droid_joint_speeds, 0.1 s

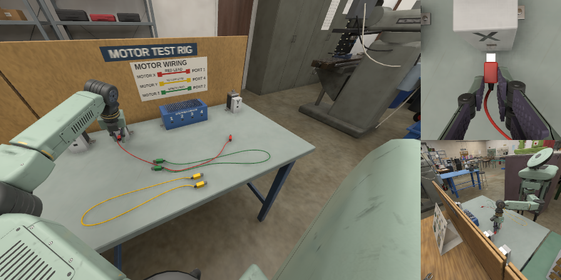R joints -35 102 81 79 97 89 -32, 890 -40 945, 35 7 -93, -19 -97 -14, 17. Torso joints 598. Base. Camera 224 -53 1340, 62 -48 -62, -61 -79 0

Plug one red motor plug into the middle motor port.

[0.09, -0.02, 0.03, -0.14, 0.02, -0.03, 0.06, 1.00, 0.000, 0.000, 0.000, 0.00]
